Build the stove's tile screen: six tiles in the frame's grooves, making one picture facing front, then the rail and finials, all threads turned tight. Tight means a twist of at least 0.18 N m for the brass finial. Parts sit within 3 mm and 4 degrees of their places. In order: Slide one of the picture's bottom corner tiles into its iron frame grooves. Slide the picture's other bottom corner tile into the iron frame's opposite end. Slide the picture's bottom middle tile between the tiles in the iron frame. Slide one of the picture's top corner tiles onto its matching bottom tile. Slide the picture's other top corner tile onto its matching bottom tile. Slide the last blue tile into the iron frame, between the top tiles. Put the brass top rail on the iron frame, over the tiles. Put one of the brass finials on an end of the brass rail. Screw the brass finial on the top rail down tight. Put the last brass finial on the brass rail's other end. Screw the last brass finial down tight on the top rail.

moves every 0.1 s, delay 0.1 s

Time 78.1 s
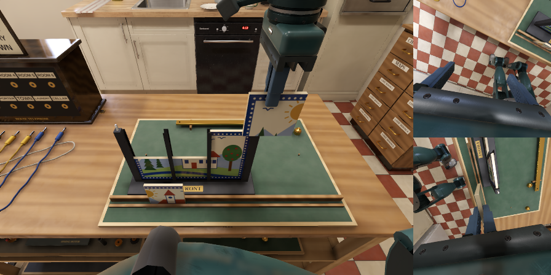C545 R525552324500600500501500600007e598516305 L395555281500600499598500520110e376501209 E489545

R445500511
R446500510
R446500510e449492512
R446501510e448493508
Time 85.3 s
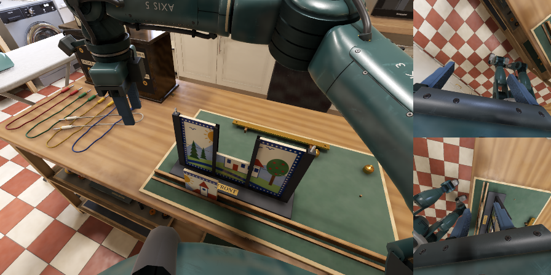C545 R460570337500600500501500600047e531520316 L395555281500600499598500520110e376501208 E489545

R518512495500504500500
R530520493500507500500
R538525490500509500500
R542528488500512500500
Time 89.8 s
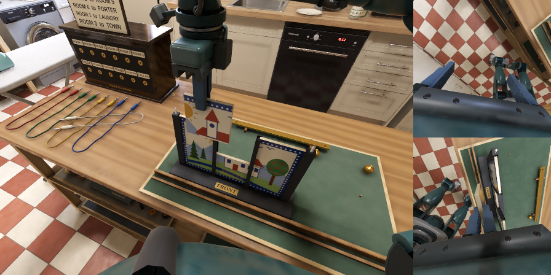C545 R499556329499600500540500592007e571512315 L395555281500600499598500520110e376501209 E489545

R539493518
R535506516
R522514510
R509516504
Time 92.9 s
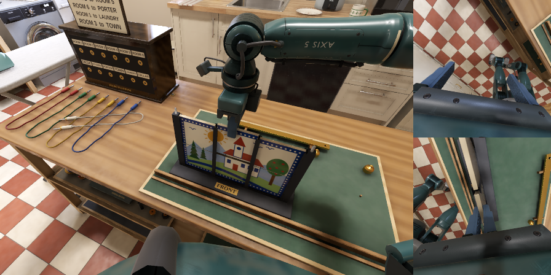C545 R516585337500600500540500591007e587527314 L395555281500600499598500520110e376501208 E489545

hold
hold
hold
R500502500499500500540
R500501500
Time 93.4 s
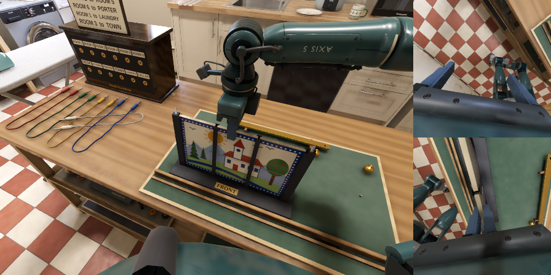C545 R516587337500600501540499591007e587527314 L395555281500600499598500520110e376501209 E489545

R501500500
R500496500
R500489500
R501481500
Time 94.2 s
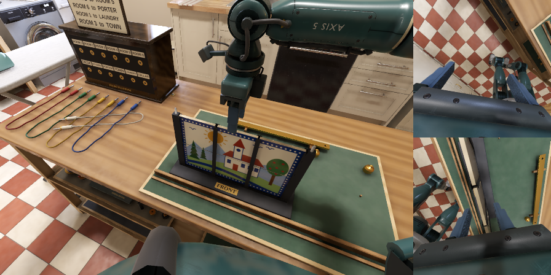C545 R518576338500600500540500591047e588523313 L395555281500600499598500520110e376501209 E489545

R537516534
R538518535e514509494
R537519535e511508495
R537519535e508510497
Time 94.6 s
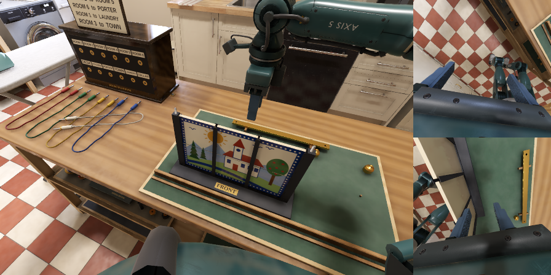C545 R532580352500600499540501591047e594527310 L395555281500600499598500520110e376501208 E489545

R538519536e505509498
R538519535
R536518535
R536520534
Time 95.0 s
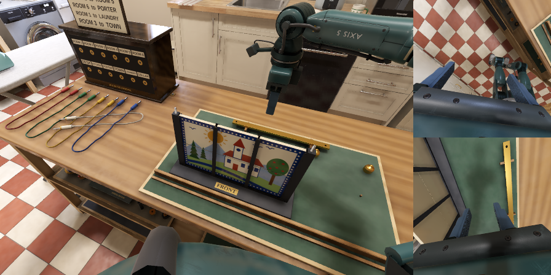C545 R548587367500600499540501591047e596530310 L395555281500600499598500520110e376501208 E489545

R533525532
R530531529
R523538523
R516543517
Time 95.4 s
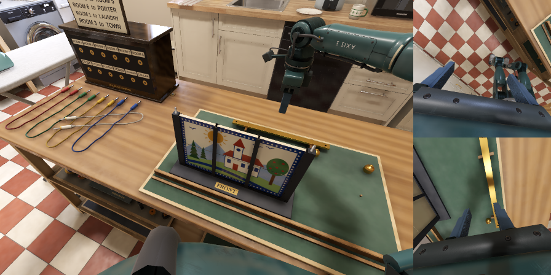C545 R562596379500600499540501591047e593536312 L395555281500600499598500520110e376501208 E489545

R509546510
R504545505
R501537502
R500526501500500501500
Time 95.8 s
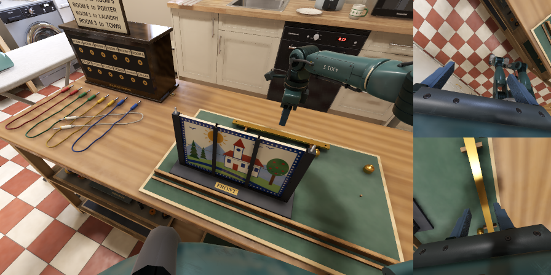C545 R568617385500600500540500591047e587546315 L395555281500600499598500520110e376501208 E489545

R499513500
hold
R500500500
hold
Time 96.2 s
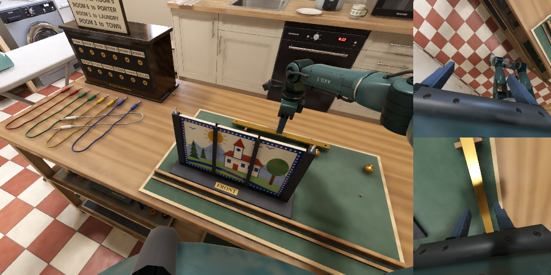C545 R568624385499600499540501591047e586549315 L395555281500600499598500520110e376501208 E489545

R500502500
R499513501
R499524501501500499500
R499526500
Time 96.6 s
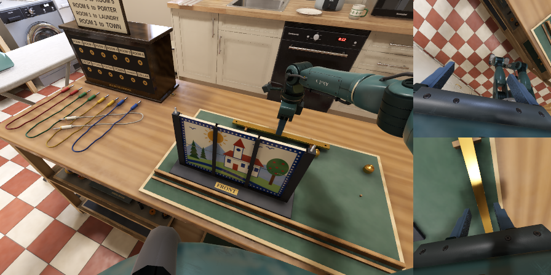C545 R568628385500600500540500591047e585551315 L395555281500600499598500520110e376501209 E489545

R500520500
R499511500
R499504501
hold
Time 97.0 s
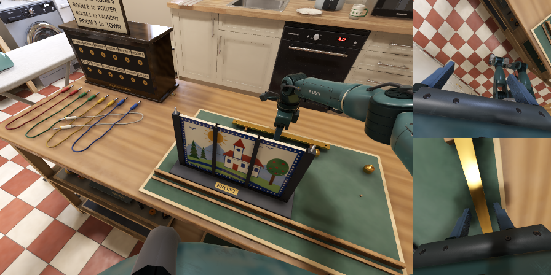C545 R568635385500600500540500591047e582555316 L395555281500600499598500520110e376501208 E489545

hold
R500500500500500500460
R500500500500500500460
R500500500500500500460
R500500500500500500463
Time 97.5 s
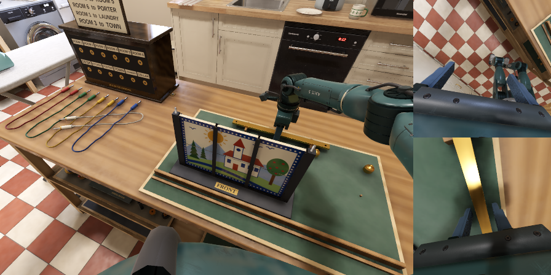C545 R568635386500600500540499591037e581555316 L395555281500600499598500520110e376501208 E489545

hold
hold
R500498500
R500489500
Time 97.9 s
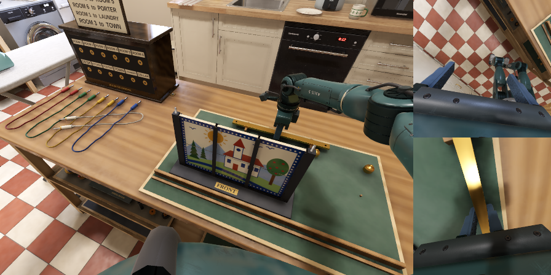C545 R568635386500600500540499591022e581555316 L395555281500600499598500520110e376501208 E489545

R500477500
R499463499
R497455497
R494450493
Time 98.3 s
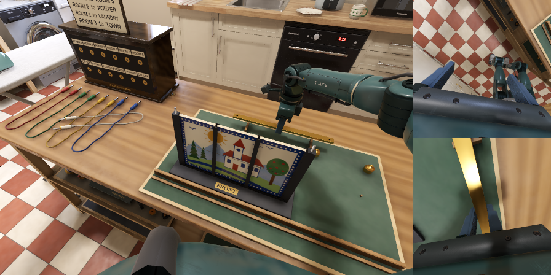C545 R568624385501600500540499591022e585551315 L395555281500600499598500520110e376501208 E489545

R490449490e516471494
R488449488
R487449487
R487449487
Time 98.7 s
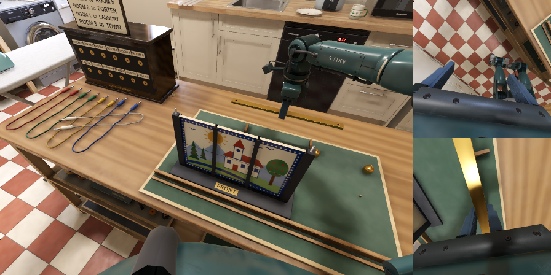C545 R564604381500600501541499591022e592540313 L395555281500600499598500520110e376501208 E489545

R486449487
R483452483
R480457479
R475464475
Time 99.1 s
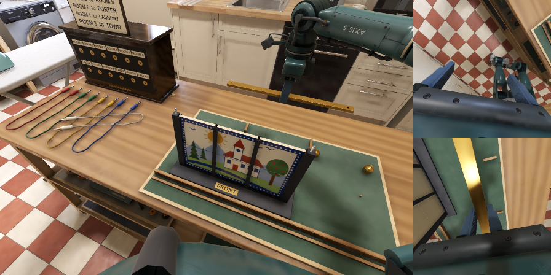C545 R557584374500600501541499591022e595531310 L395555281500600499598500520110e376501208 E489545

R471472471
R468482468e501489497
R467490466e499492499
R466495465e496493501
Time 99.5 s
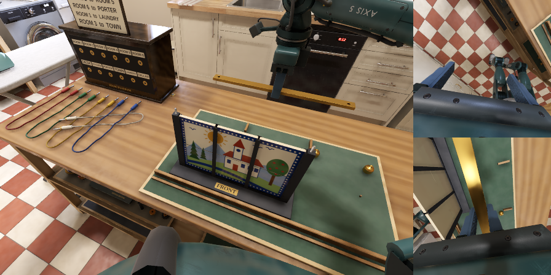C545 R545574362500600501541499591022e597526308 L395555281500600499598500520110e376501208 E489545

R465497466
R465499466
R466499466
R467499466
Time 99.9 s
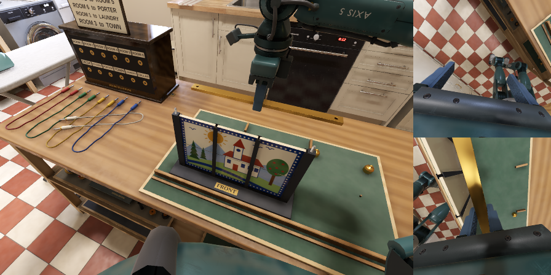C545 R530573347500600501541500591022e595523309 L395555281500600499598500520110e376501208 E489545

R470501469
R479506478
R489511489
R496509496
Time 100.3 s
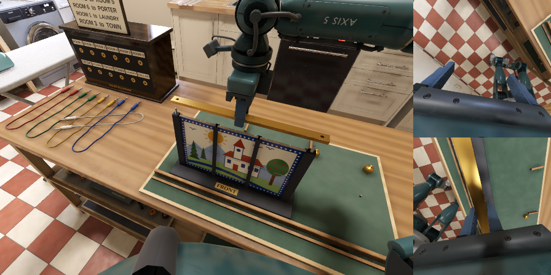C545 R519575336500600500540500591022e590523312 L395555281500600499598500520110e376501209 E489545

hold
hold
hold
R499499500
R498500500501500499500
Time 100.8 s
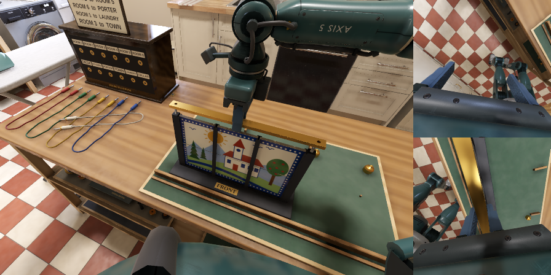C545 R518577335500600500540500591022e589524312 L395555281500600499598500520110e376501208 E489545

R497502500502500499500
R498503500
R500504500
R501504499
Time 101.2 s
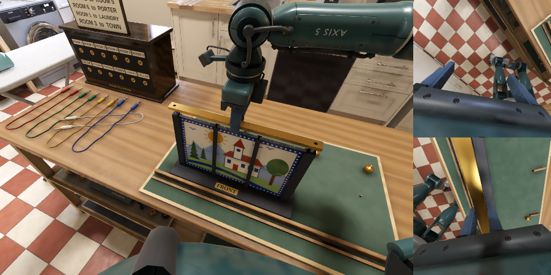C545 R517579336501600502540498591022e588524313 L395555281500600499598500520110e376501208 E489545

R500505499
R500505500
R499504500
R500504499
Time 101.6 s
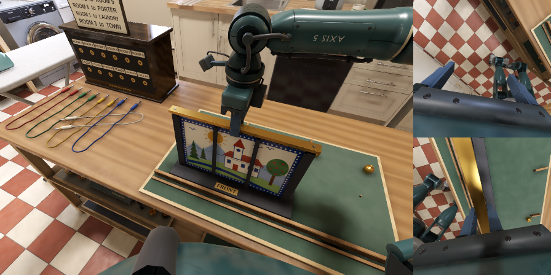C545 R517582336501600502541498591022e588525313 L395555281500600499598500520110e376501208 E489545

R500504499e500499500
R500504499e500499500
Re500499500
hold
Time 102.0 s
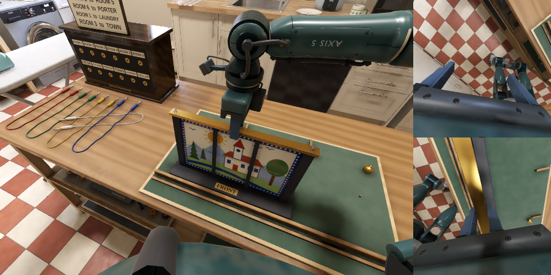C545 R517583336500600502541498591022e588526313 L395555281500600499598500520110e376501209 E489545

R500498500
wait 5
R499499499500500500524
R499498499
R500497500
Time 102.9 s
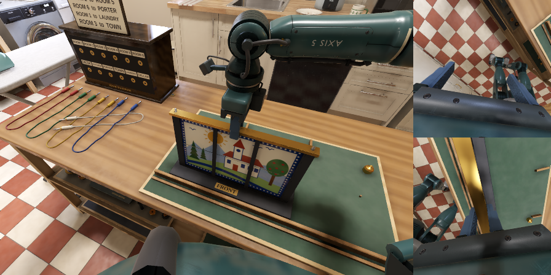C545 R517583336500600502541498591023e588525313 L395555281500600499598500520110e376501208 E489545

R501496500
R501490500
R504482500
R519479502
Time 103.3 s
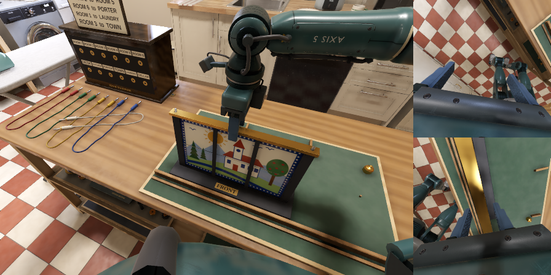C545 R517581335500600502540498591046e588524313 L395555281500600499598500520110e376501208 E489545

R537481503
R551489504499497500500
R557495504499493500500
R558499505499491500500
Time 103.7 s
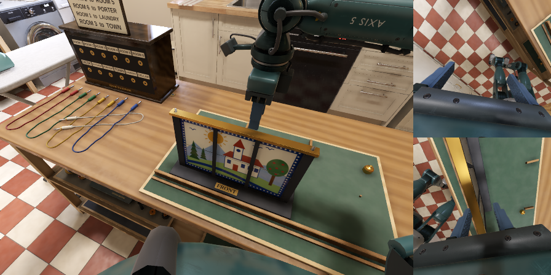C545 R531573337500600502539498592046e599524306 L395555281500600499598500520110e376501209 E489545

R558501504500490500500
R559502504500490499500e531508467
R558503505500489499500
R557506505499488500500
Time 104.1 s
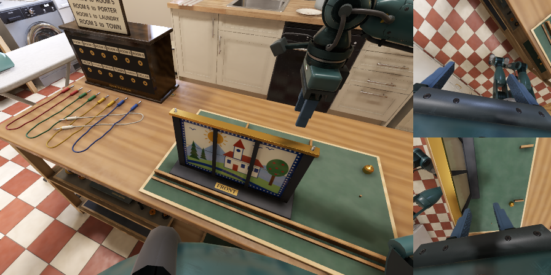C545 R556574338500600501526499597046e615529292 L395555281500600499598500520110e376501208 E489545

R557512504499488500500
R555519504500488500500
R553524504500488499500
R551527505500487499500
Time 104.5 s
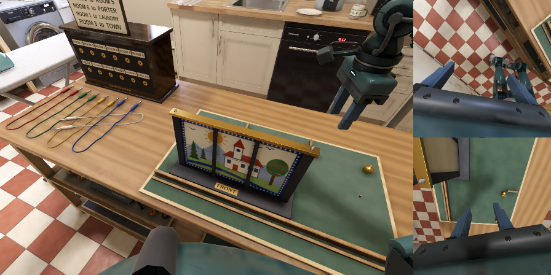C545 R580579340499600501509499600046e624534279 L395555281500600499598500520110e376501209 E489545

R549530505500487500500
R549531504500488500500
R549531504500489500500
R549531504500489500500
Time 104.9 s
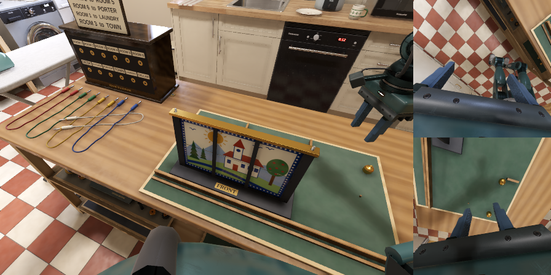C545 R602591341499600500491500600046e627538271 L395555281500600499598500520110e376501208 E489545

R547533503500490500500
R541536503500491499500
R533540503500492499500
R522544502
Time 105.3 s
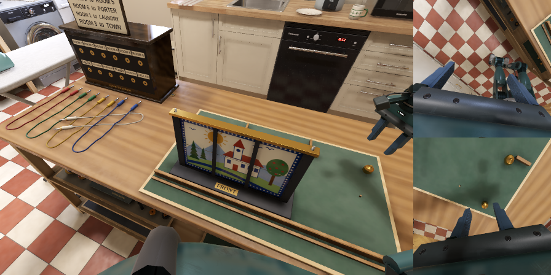C545 R622605343500600500476500597046e628540269 L395555281500600499598500520110e376501209 E489545

R512545501500498500500
R505538501e496503512
R501528500e497501510
R499515501
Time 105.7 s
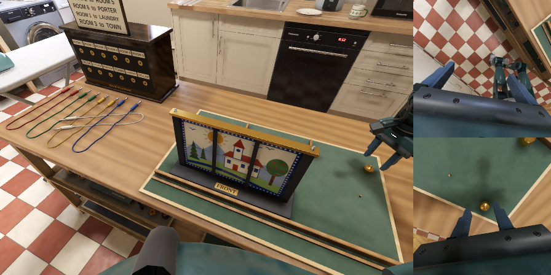C545 R629624343500600499472501596046e626542274 L395555281500600499598500520110e376501208 E489545

hold
hold
hold
R503511502
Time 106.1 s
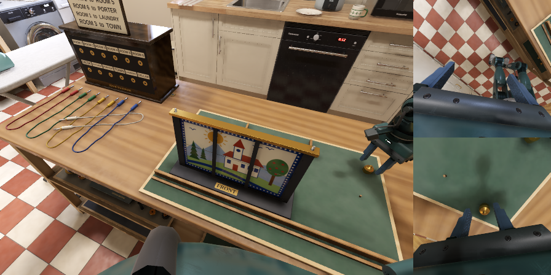C545 R629627343500600500472500596046e626542275 L395555281500600499598500520110e376501209 E489545

R507521504
R507523505
R505518504
R503510502
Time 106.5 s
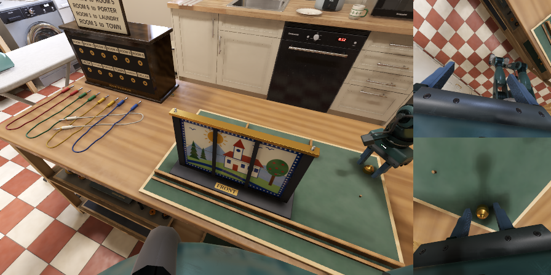C545 R631635345500600499472501596046e624544279 L395555281500600499598500520110e376501208 E489545

hold
hold
hold
R500500500501500500460
R500500500501500500460
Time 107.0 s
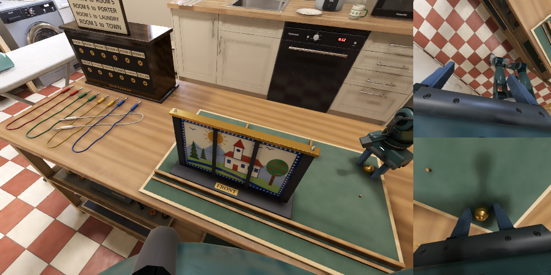C545 R632637345500600500472500596046e623545281 L395555281500600499598500520110e376501208 E489545

R500500500500500500460
R500500500500500500467
hold
hold
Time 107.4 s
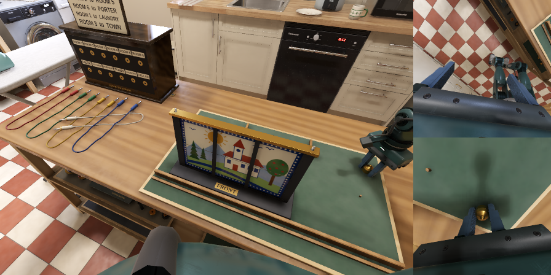C545 R632637345500600500472500596026e623545280 L395555281500600499598500520110e376501209 E489545

R500494500
R500484500
R500471500
R498460499
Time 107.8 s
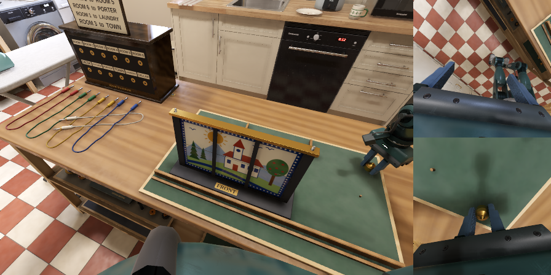C545 R632632345500600501472500596026e624544279 L395555281500600499598500520110e376501208 E489545

R493454498500497500500
R487452496499491500500
R480452494499484500500
R474453492500478500500
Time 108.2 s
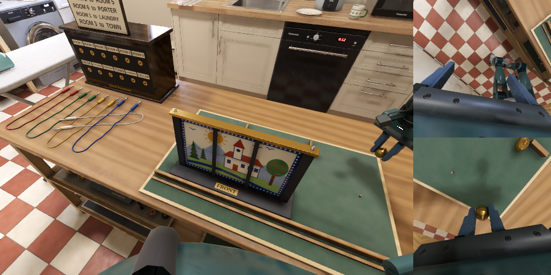C545 R628613344500600500463500593026e627541272 L395555281500600499598500520110e376501209 E489545

R471453491500473500500
R471453491499470500500
R470454491499468501500
R468455491499466501500
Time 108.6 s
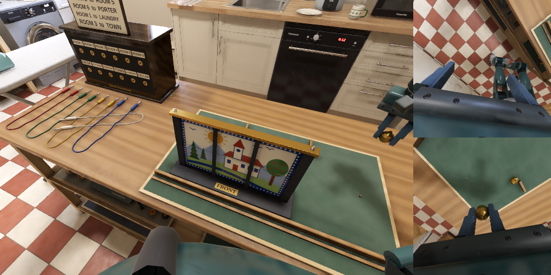C545 R616593340500600500430500571026e629540267 L395555281500600499598500520110e376501209 E489545

R465459490500465500500
R461464489500465500500
R458471487499466500500
R455478487499467500500
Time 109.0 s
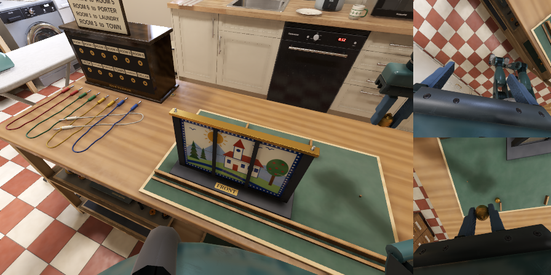C545 R600576336500600501404500527026e628538268 L395555281500600499598500520110e376501209 E489545

R453485486499469501500e494491513
R452492486499471501500e494491514
R451497486500473501500e493489515
R451499485500475500500e491491519
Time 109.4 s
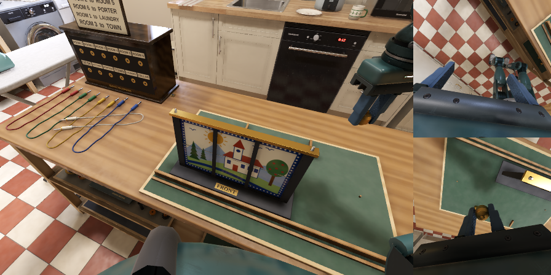C545 R580571330500600500402500482026e626535274 L395556281500600499598500520110e376501209 E489545

R452499485500480500500e488492523
R453501486499486501500e486491524
R461504489500492501500
R474510493
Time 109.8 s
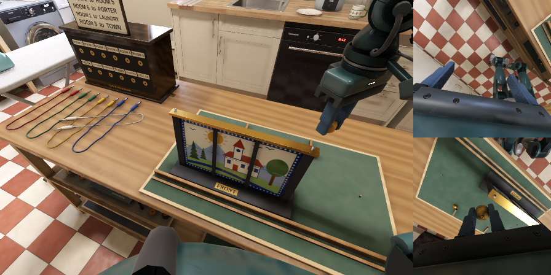C545 R559571324500600500410500457026e621531283 L395555281500600499598500520110e376501209 E489545

R487511496500499501500
hold
R499501500500500500500
hold
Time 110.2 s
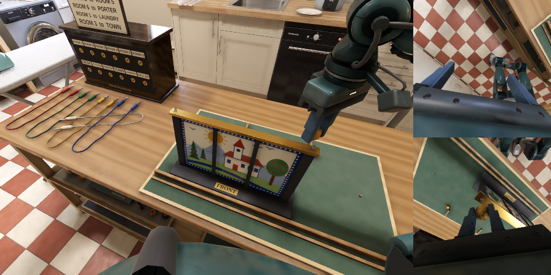C545 R554574322499600500411500455026e619530286 L395555281500600499598500520110e376501208 E489545

hold
R501500499
R502500496
R502500495
